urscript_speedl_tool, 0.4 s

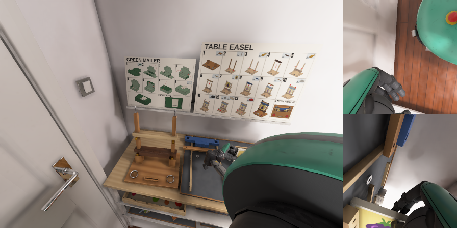R 404 574 447, 94 30 -17, 18 -1 98, 6, tips 14 34 124, 25 54 126, 7 56 125, -9 41 57, -21 40 52. L -288 968 -306, 27 72 -64, 51 -67 -54, 25, tips 15 -27 124, 21 -67 126, 4 -66 125, -12 -68 122, -27 -70 109. Base. Head -36 31. Camera 1450, 1 53 85, 100 -1 0

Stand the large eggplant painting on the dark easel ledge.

speedl(in_tool([-0.024, 0.000, -0.004, -0.02, 0.02, 0.00]), a=5) # right
rq_move(255) # right
set_thumb([0.004, 0.000, 0.002]) # right
set_index([0.000, 0.000, 0.000]) # right
set_middle([0.000, 0.000, 0.000]) # right
set_ring([-0.002, 0.002, -0.001]) # right
set_little([-0.001, 0.003, -0.003]) # right
speedl(in_tool([0.000, 0.000, 0.000, 0.00, 0.00, 0.00]), a=5) # left
rq_move(188) # left
set_thumb([0.000, 0.000, 0.000]) # left
set_index([0.000, 0.000, 0.000]) # left
set_middle([0.000, 0.000, 0.000]) # left
set_ring([0.000, 0.000, 0.000]) # left
set_little([0.000, 0.000, 0.000]) # left
set_base([0.000, 0.000, 0.000])
set_head([0.00, 0.00])
